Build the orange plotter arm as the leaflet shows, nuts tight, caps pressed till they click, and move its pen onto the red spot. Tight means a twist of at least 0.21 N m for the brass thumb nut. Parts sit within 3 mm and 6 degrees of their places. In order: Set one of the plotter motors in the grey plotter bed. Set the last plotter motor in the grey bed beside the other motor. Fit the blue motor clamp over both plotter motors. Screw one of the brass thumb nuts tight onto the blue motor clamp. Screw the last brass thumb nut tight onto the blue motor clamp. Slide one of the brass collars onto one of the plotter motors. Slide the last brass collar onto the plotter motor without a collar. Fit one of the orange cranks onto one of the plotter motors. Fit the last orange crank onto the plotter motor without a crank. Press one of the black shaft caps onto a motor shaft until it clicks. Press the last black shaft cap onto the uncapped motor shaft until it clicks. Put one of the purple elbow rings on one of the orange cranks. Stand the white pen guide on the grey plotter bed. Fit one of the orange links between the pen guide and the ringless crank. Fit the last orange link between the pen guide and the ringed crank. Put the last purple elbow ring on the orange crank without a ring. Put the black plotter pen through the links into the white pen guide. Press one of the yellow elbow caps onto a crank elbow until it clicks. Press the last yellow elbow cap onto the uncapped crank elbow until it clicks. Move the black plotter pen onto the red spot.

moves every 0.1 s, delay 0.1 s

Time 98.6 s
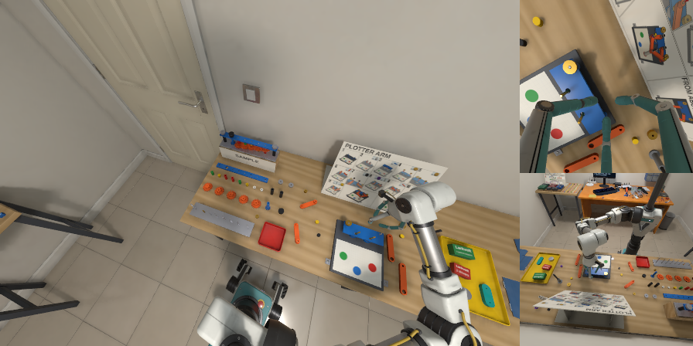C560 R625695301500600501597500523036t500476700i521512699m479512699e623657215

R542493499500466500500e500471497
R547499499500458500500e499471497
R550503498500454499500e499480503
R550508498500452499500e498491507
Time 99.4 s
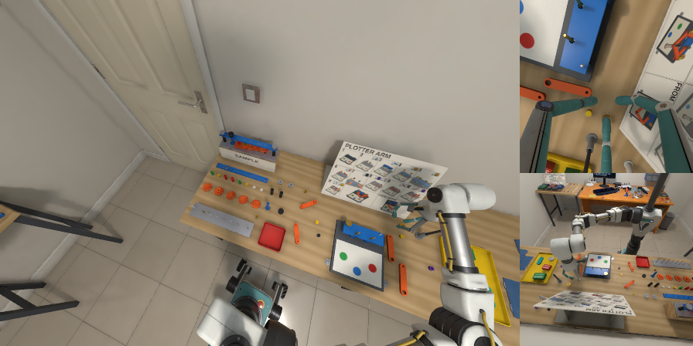C560 R653696301499600500545500589036t500476700i521512699m479512699e622646216

R537528499500453499500
R528527499500461499500
R520524498500470499500
R511515499501482499500
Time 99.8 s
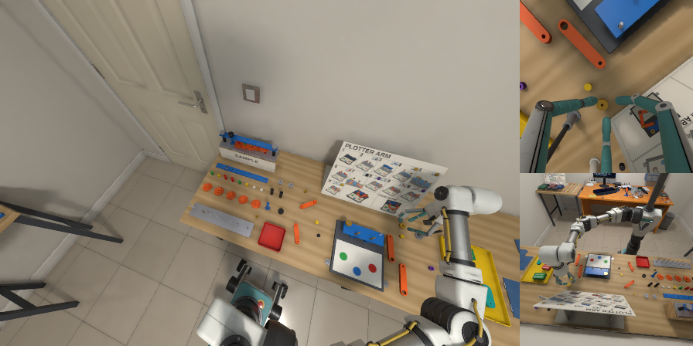C560 R666705300499600499495501600036t500476700i521512699m479512699e620649222

hold
R501502499
R499499499500499499500
hold
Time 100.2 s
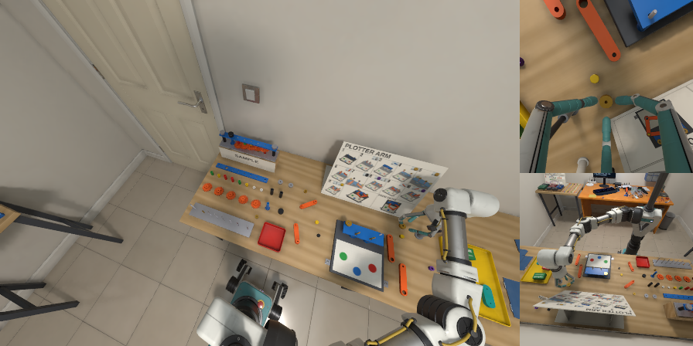C560 R670709300500600500479500598036t500476700i521512699m479512699e620650222

hold
R498508500
R499517500e498506502
R499524500
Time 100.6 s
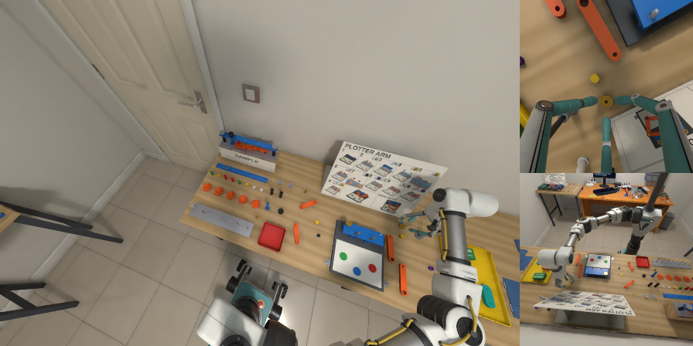C560 R670709300500600500479500598036t500476700i521512699m479512699e620651222

R499522499
R498515499
hold
hold
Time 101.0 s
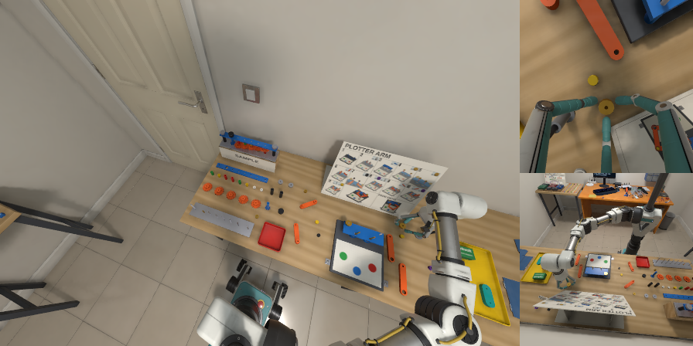C560 R670717300500600500479500598036t500476700i521512699m479512699e621653222

hold
hold
Rt500505500i496498500m504498500
hold
Rt500505500i496498500m504498500
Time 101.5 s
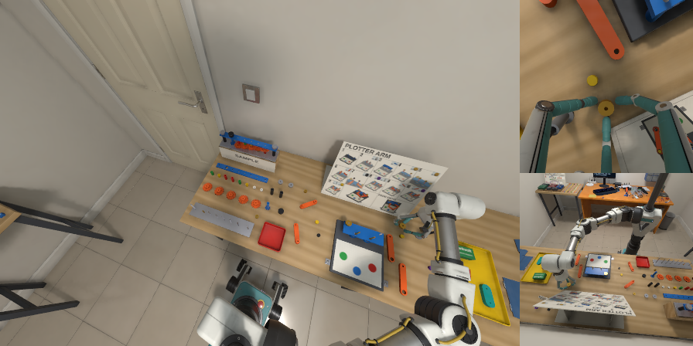C560 R670718301500600500479500598031t500479700i519511699m481511699e621654222

Rt500505500i496497500m504497500
Rt500505500i496497500
Rt500502500i499499500m501499500
Rt500506497i493496497m507496497
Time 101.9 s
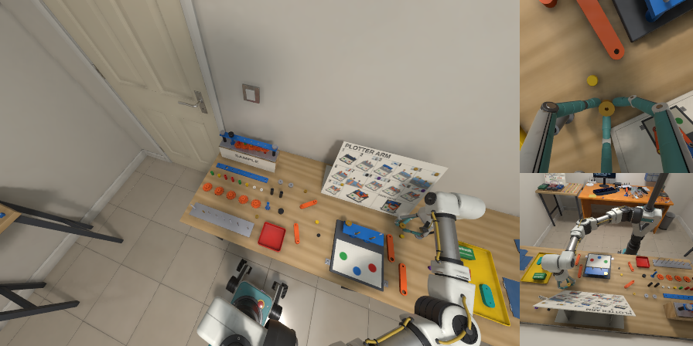C560 R670718301500600500479500598025t500482700i516510700m483510700e621654222

Rt500512495i486492494m514492494
Rt500515495i482490493m518489493
Rt500513496
hold
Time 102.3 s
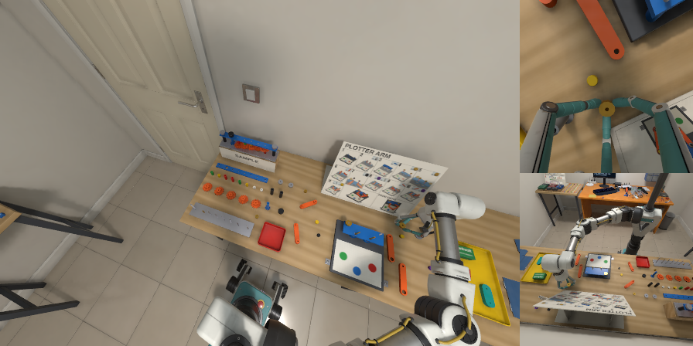C560 R670718301500600500479500598023t500484699i515510699m484510699e621654222

Ri484489494
Rm517490494
hold
hold
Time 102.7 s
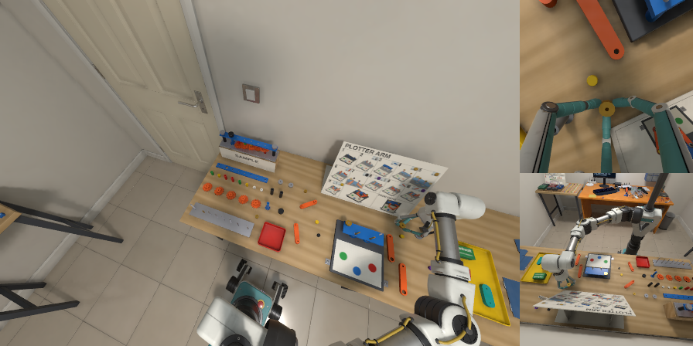C560 R670718301500600500479500598022t500484699i515509699m484509699e621654222

hold
hold
R498497499
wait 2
R496487499500497500500
R494477498500492500500
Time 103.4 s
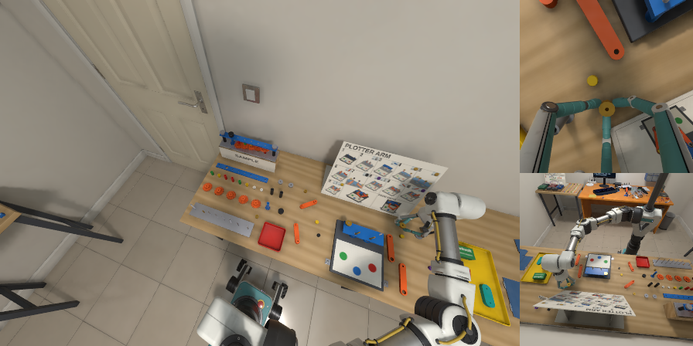C560 R670718301500600500479500598022t500484699i515509699m484509699e621654222

R490468497500480500500
R487465496500467500500
R483466495500456500500
R479468494500450500500i483489493m518491493e502489490
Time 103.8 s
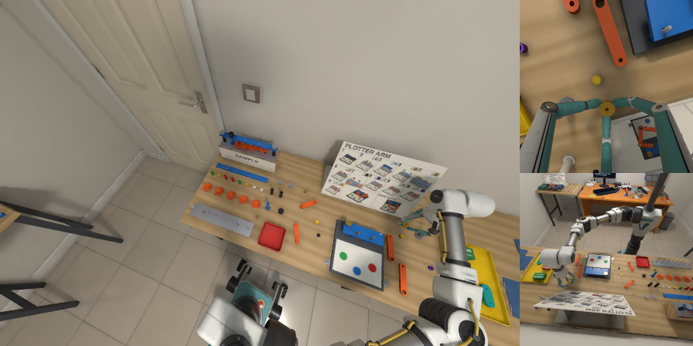C560 R667708300500600500456500590022t500484699i515509699m484509699e621651221

R475471493500447500500e503490487
R471476492500446500500e504492486
R468481491500446500500e504496483
R466485491499446501500e503499485
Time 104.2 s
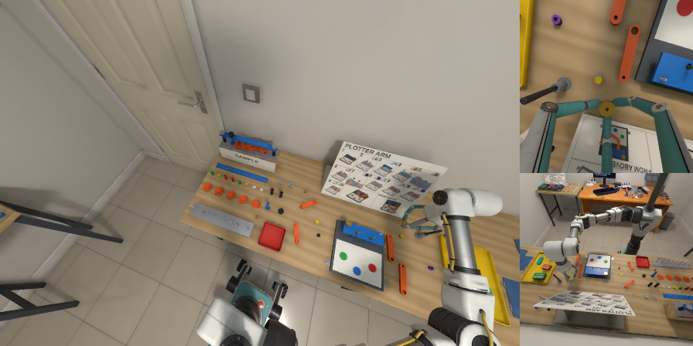C560 R660700298501600500414500550022t500484699i515509699m485510699e622647215

R464488490499446501500e503500484
R463492490500445501500e503502483
R463495490500445501500e503503483
R463496489500445501500i482491493m516489493e503503485
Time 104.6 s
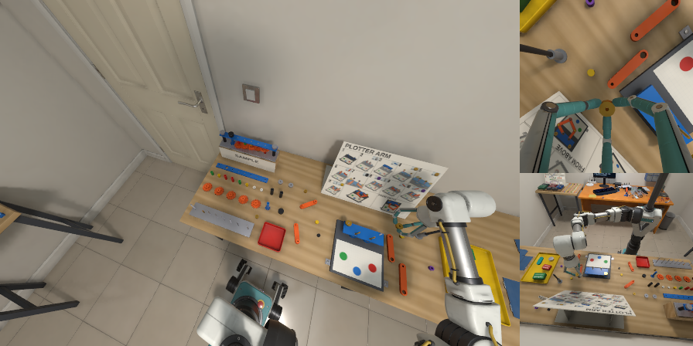C560 R649697295500600500400500491022t500484699i515509699m485510699e624647209

R463496489500446500500e503503487
R463496490500448500500e502503487
R465496490500456500500i483490493m518491493e501502488
R468497491500465501500
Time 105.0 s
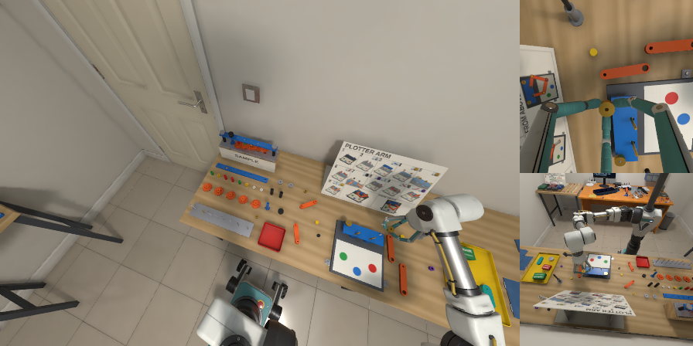C560 R636696291500600500427501432022t500484699i514510699m484509699e625648203

R478498494500479501500
R488499497499489501500
hold
hold
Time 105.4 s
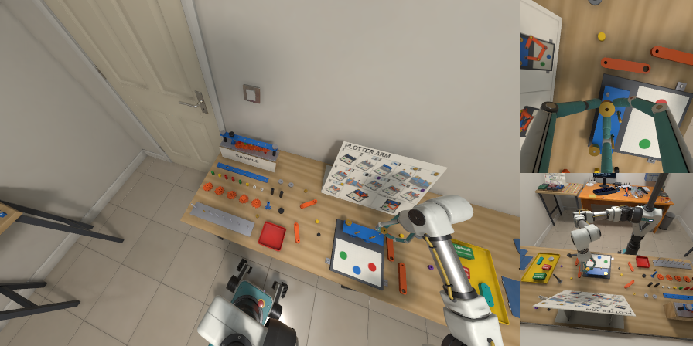C560 R631696291500600500440500420022t500484699i515510699m484510699e625648202

hold
hold
R503505498
R508512497501500499500
R509517496
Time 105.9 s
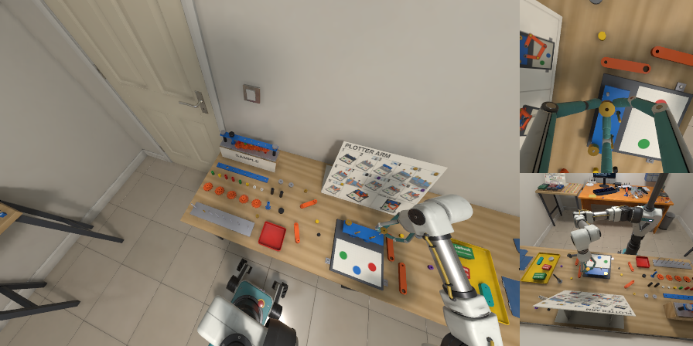C560 R632697291499600500441499419022t500484699i515510699m484510699e625648202

R506516497
R502511498t500512496i484489493
hold
hold
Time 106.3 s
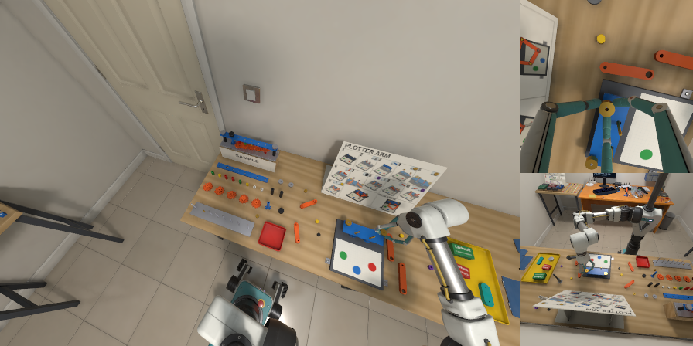C560 R634703290500600500441500419022t500484699i515509699m485510699e626651200

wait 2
R499499500
R499501500
R499503500
R499504500
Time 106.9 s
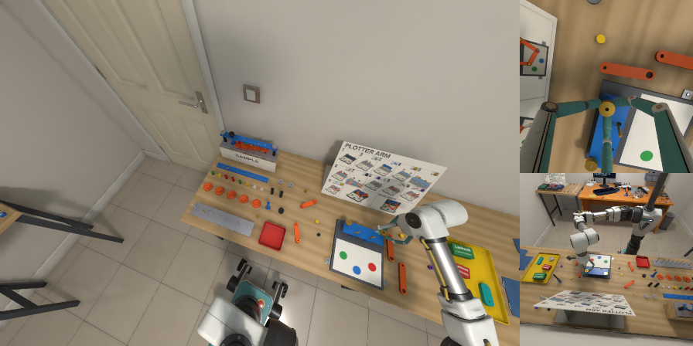C560 R634703290500600500441500419022t500484699i515509699m485510699e626651200

R499504500
R498504499t500512497i482491494m517490494
R498504499
R498504499
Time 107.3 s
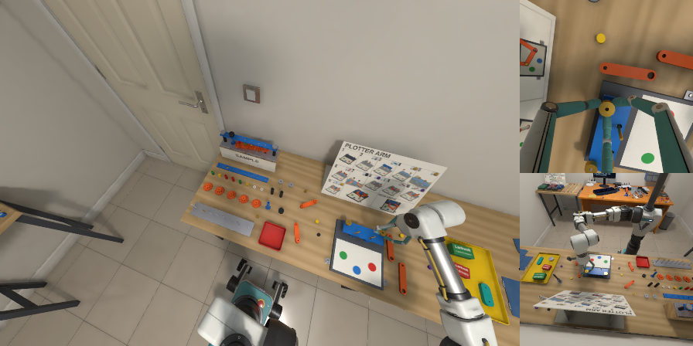C560 R634705290500600500441500419022t500484699i515509699m485510699e626652200

R499503500
hold
hold
R498500499i483489493
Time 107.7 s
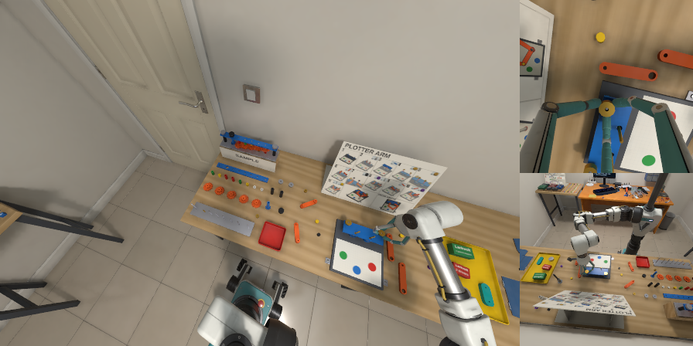C560 R634706290500600500441500419022t500484699i515510699m484510699e626652200

R497499499500504500500
R497499499500523500500
R497499499500544500500e501500500
R497499499500561500500
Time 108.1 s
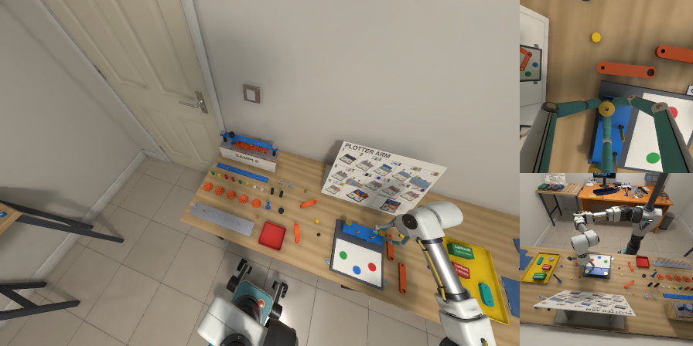C560 R634706290500600500431501427022t500483699i516508699m485510699e626652199

R498499500500568500500t500513496i482492493m516491494
R498499500500571500500e500499501
R498499500500572500500
R498499500500572500500
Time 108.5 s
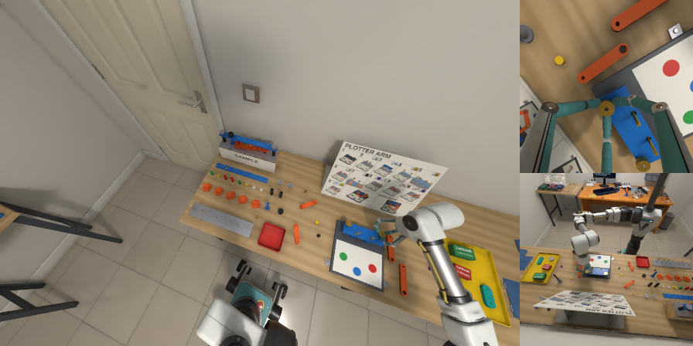C560 R633705289501600500400501493022t500483700i516508699m486510699e625651198

R498499500500572500500e500500502
R498499500500572500500i481493493m515490494
R498499500500573500500
R498499500500573500500e499499501
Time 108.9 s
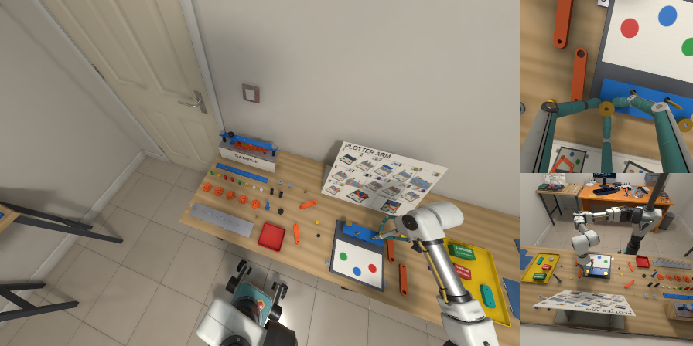C560 R633705289501600500426501567022t500483700i515509699m485509699e625650198

R498499500500573500500
R498499500500572500500i483492494
R498499500500572500500e500499500
R499499500500572500500
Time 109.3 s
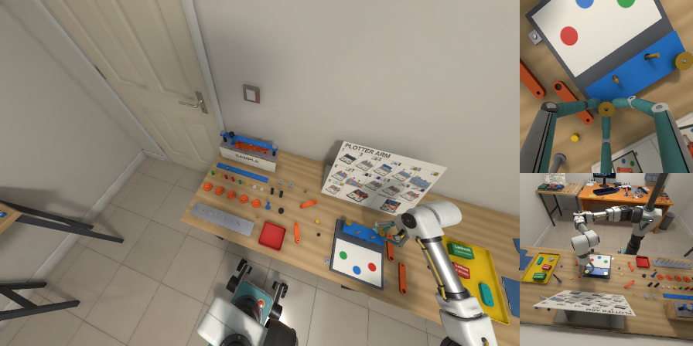C560 R634706290500600499498501600022t500483699i514509699m484509699e626651200

R499499500501572500500
R499499500501572500500
R498499500500573500500e500499499
R498499500500573500500i484491494m517491494
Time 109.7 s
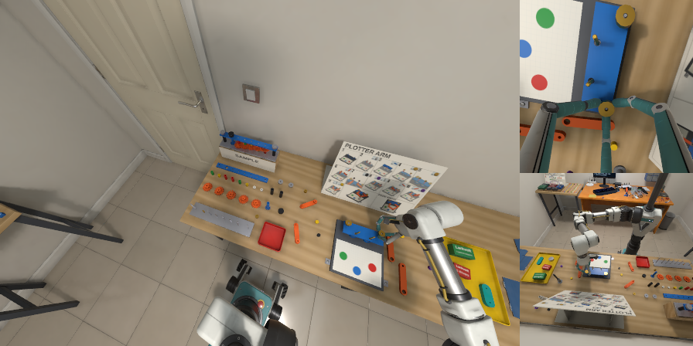C560 R633706289500600500570501571022t500483699i514509699m484509699e625650199

R499499500500573500500
R499499500500572500500
R499499499500572500500e500499499
R499499499500572500500
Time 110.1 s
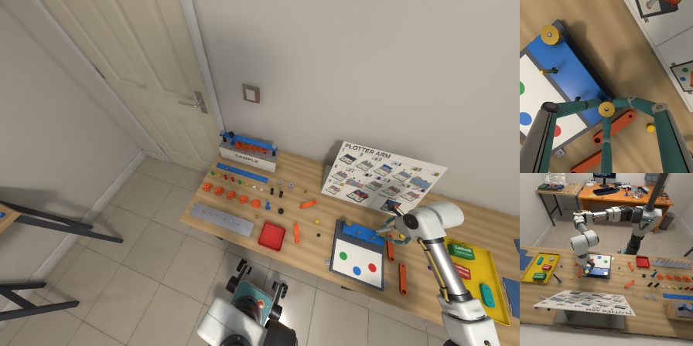C560 R633706289499600500600501498022t500483699i515509699m484510699e625650199

R498499499500572499500
R498500499500572499500
R498499499500569500500e500499499
R498499499500550500500
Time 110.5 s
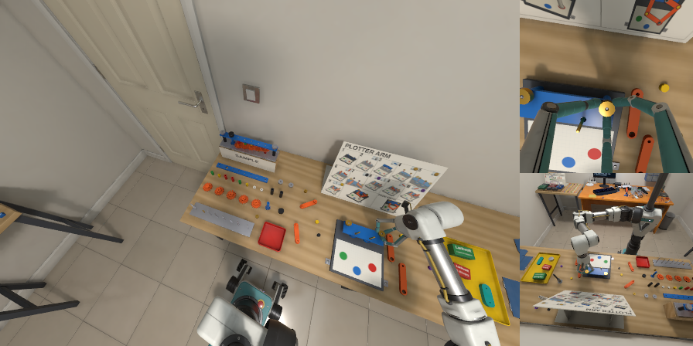C560 R634706289500600500561501420022t500484699i516509699m485510699e625650198

R499499499500529500500
hold
hold
hold
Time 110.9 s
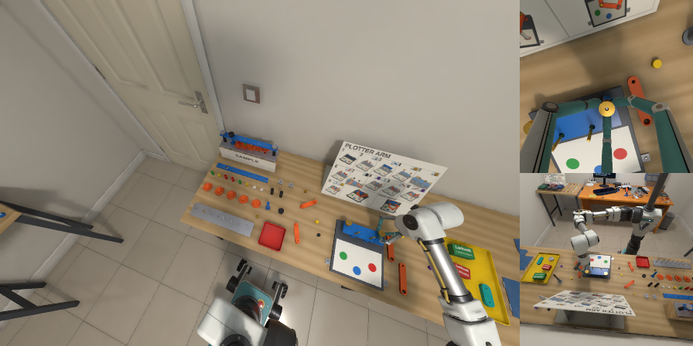C560 R634706289500600501539501408022t500483699i516509699m485510699e626649198

hold
R498498500t500506498i491496497m508494497
R498496500500499500500t500501500i500500501m501500500
R498495500500496500500t500499500i501500500m499501500
R499494499500489500500t500498500i501501500m499501500
R499494499500469500500t500498500i501501499m498501500
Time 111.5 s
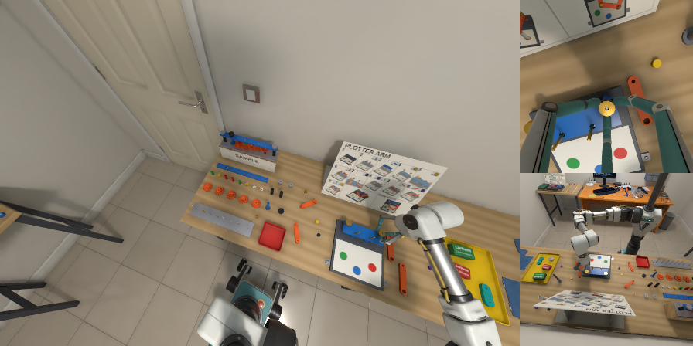C560 R633706289500600500540501408025t500482700i517510700m484511699e625649198

R499495500500448500500t500498500i502501500m498501500
R499497500500432500500t500494500i504502500m495502500e500501502
R499499500500426500500
R499498500500423500500i502502500
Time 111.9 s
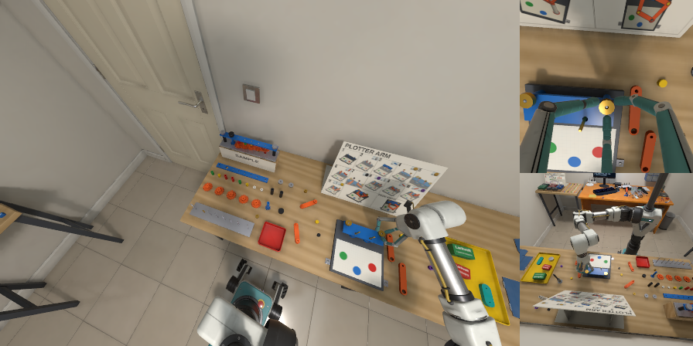C560 R634704289499600500577501436032t500478700i520511699m482512699e625649199

R498498500500422500500i501501500
R498498500500422500500m499500500e500501502
R499499499500422500500
R499498499500422500500
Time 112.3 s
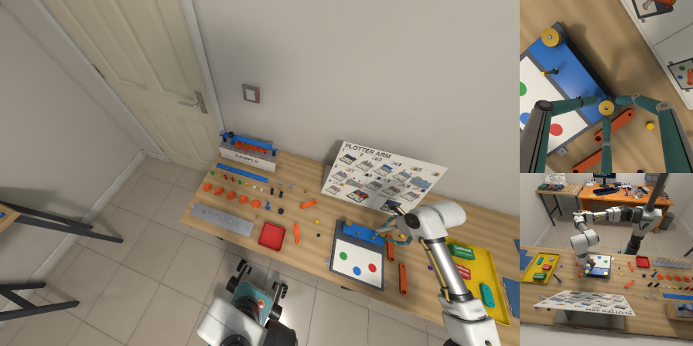C560 R633704289499600500599501517038t500475700i522513699m479513699e625650199

R499499499500422500500
R498499500500422500500e500501502
R498498500500422500500
R498498500500422500500
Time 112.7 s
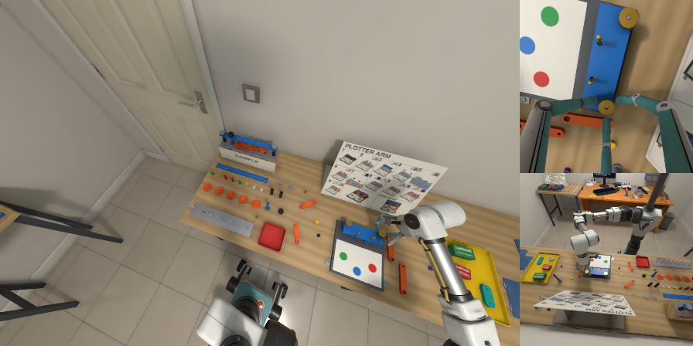C560 R633704289500600499551501586038t500475700i522513699m478513699e625650199

R499498499500422500500
R499499499500422500500e500501501
R499498500500422500500
R498498499500422500500
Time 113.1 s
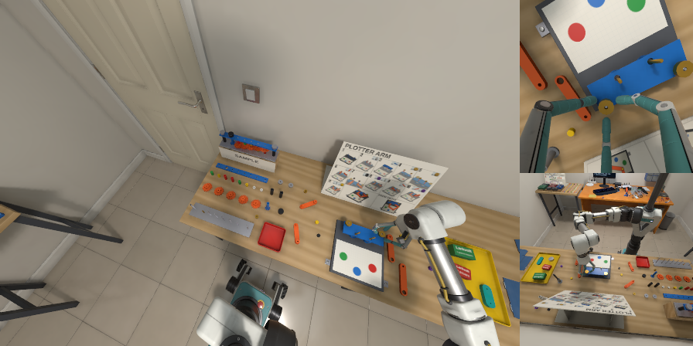C560 R633704289500600499467501594038t500475700i522513699m478513699e625650199

R498498500500422500500
R498499500500422500500e500501500
R498499499500422500500
R499498499500422500500
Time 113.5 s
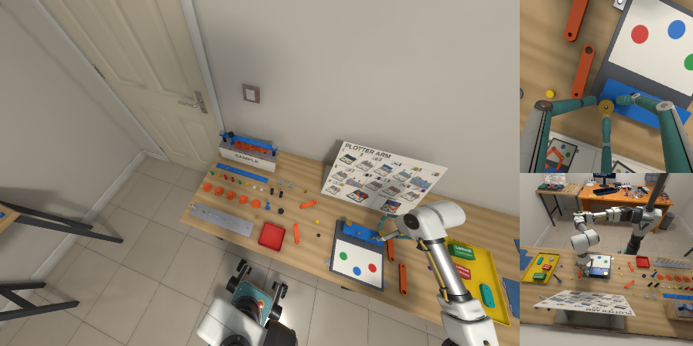C560 R633704289500600500406500535038t500475700i522513699m478513699e625651199

R499498499500422500500
R499499500500422500500e500501500
R498498500501422500500
R498499500501422500500
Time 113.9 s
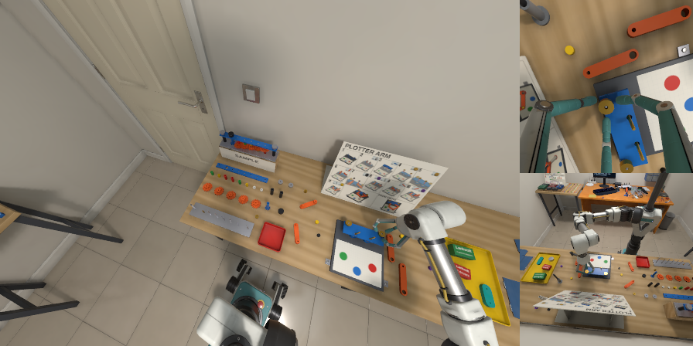C560 R633704289500600500413500451038t500475700i522513699m478513699e625651199

R499500499501424500500
R499502499500438499500
R499503499500456499500e500501500
R498503499500475500500
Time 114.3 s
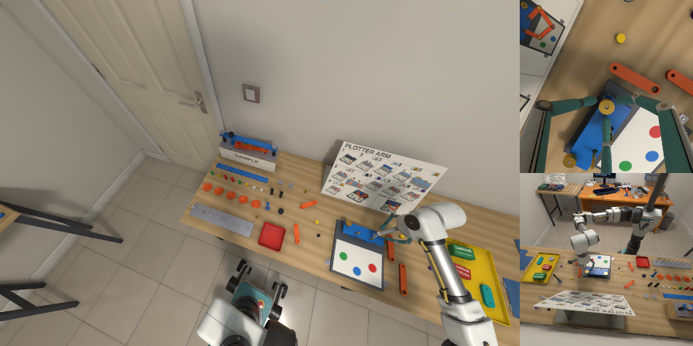C560 R633704289500600501484501401038t500475700i522513699m478512699e625652198

R498502500500488500500
Rm498501501
hold
hold
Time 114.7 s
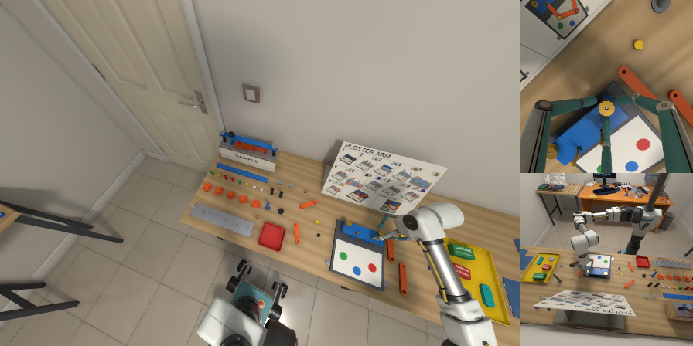C560 R633706289500600500499500400038t500475700i522513699m478513699e625652199

hold
Rt500505500i496498500m504497500
hold
Rt500505500i496498500m505497500
Rt500505500i496498500m505497500
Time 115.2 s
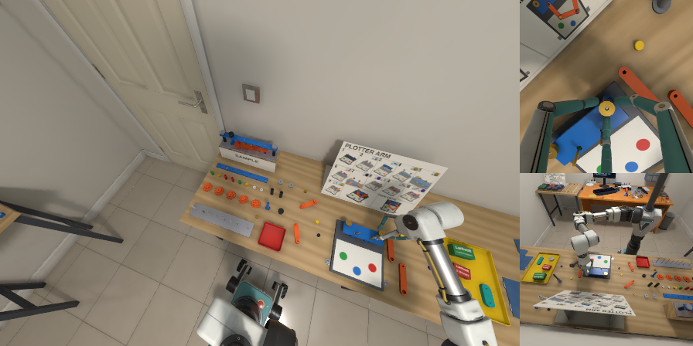C560 R633706289500600500499500400030t500479700i519511699m481511700e625652199

Rt500504499i496498499m504498499
R499498499t500509497i489493496m511493496
Rt500513495i483490493m517490493
Ri483490494
Rt500514495i482490493m518490493
Rt500515495i481489493m519489492
R499498499500511500500i480489492m520489492
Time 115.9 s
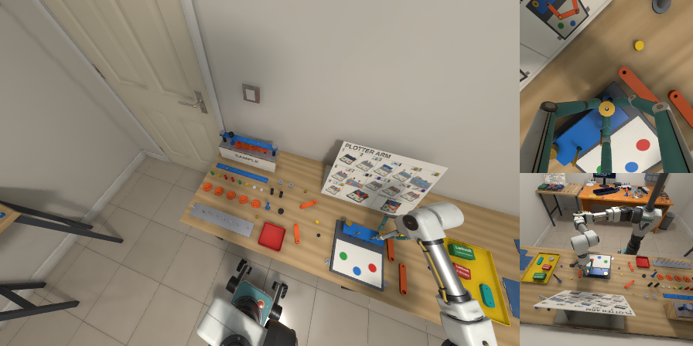C560 R633706289500600500499500400022t500483698i516509699m485509699e625652198

R499498499500532500500
R499498499500552500500
R498498499500564500500m519488492
R498498499500568500500e500499501
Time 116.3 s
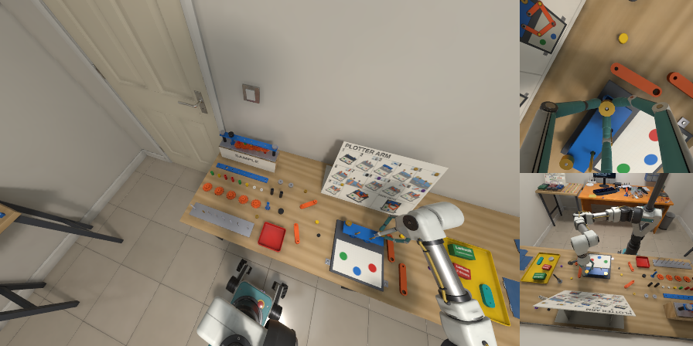C560 R633706289500600501464500407022t500484699i516509699m485509699e625652198

R498498499500569500500
R498498499500570500500t500516495i478489492m520488492
R498498499500570500500t500518494i477488491m522487491
R498498500499570500500e500498502
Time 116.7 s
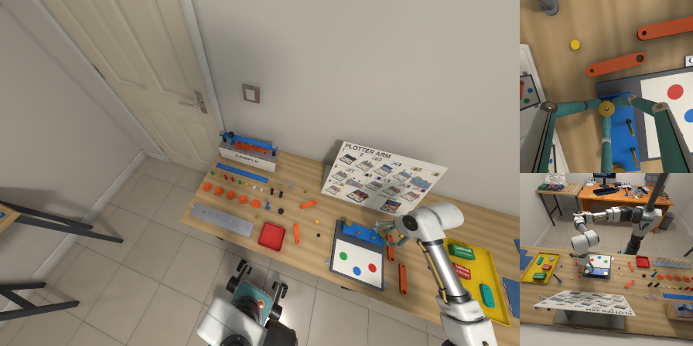C560 R633706289500600501405500468022t500483699i515509699m485508699e625652198

R498498500499570500500t500517494
R498498500499570500500i478488491
R498498500500570500500
R498498500500570500500e499499501
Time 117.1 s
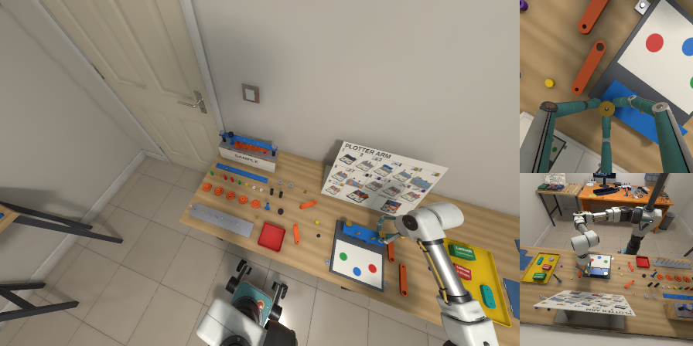C560 R633705288500600500406500535022t500483699i515509699m485508699e625651198

R498498500500570500500
R498498500500570500500
R498498500500570500500
R498498500500570500500e500499500
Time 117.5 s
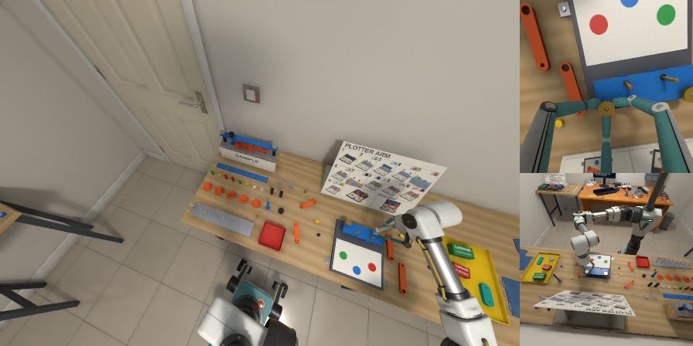C560 R634706290500600499458500591022t500483699i515509699m485508699e625651200

R498498500500570500500
R498498500500570500500
R498498500500570500500
R498498500500570500500e500499499
